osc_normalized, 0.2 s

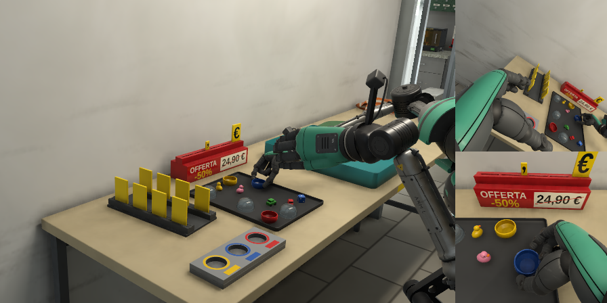R 514 -491 878, 50 27 -82, 48 -88 1, 32, tips 15 14 124, 15 78 125, 6 44 74, -10 40 66, -21 39 60. L 512 88 1190, -13 -89 -43, -99 11 5, 96, tips 15 12 123, 21 -106 124, 4 -106 125, -13 -107 122, -28 -104 102. Base. Camera 748 994 1480, -8 -94 -32, -100 7 5

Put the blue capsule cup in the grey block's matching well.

[0.000, 0.000, 0.000, 0.000, 0.000, 0.000, 0.50, -0.001, 0.024, 0.000, 0.000, -0.025, 0.000, 0.000, 0.000, 0.000, 0.000, 0.000, 0.000, 0.000, 0.000, 0.000, 0.000, 0.000, 0.000, 0.000, 0.000, 0.000, -1.00, 0.000, 0.000, 0.000, 0.000, 0.000, 0.000, 0.000, 0.000, 0.000, 0.000, 0.000, 0.000, 0.000, 0.000, 0.000, 0.000, 0.000, 0.000]
